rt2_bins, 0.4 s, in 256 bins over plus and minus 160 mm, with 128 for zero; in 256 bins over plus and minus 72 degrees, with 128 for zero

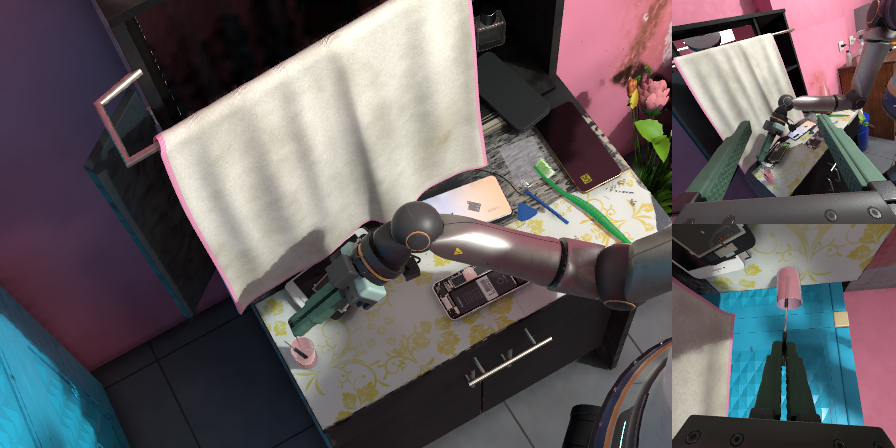R 583 -94 111, 62 54 -56, -59 80 12, 4. L 403 156 350, 5 -100 -7, -97 -3 -24, 80. Camera 221 357 1518, 23 -39 -89, -95 -29 -12

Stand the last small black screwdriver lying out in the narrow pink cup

0 129 128 103 128 128 128 255 128 128 128 128 128 128 0
